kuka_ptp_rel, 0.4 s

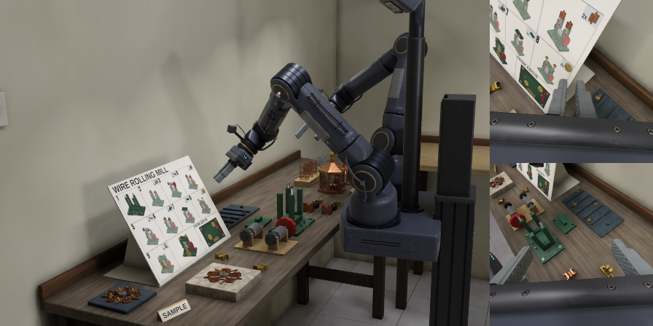R joints 29 -9 0 124 42 58 75, 364 -232 277, 45 65 -61, 78 -62 -9, 110. L joints -11 42 21 100 89 -70 116, 567 136 192, 58 46 -67, 60 -80 -2, 12. Torso joints 515. Camera -203 1873 670, 35 -91 -22, -93 -36 -2

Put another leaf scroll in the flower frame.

R: PTP_REL {A1 0.00, A2 -0.06, A3 -0.01, A4 0.04, A5 0.00, A6 0.01, A7 -0.01}
L: PTP_REL {A1 -4.08, A2 13.00, A3 -2.23, A4 -7.59, A5 -5.30, A6 0.61, A7 5.25}
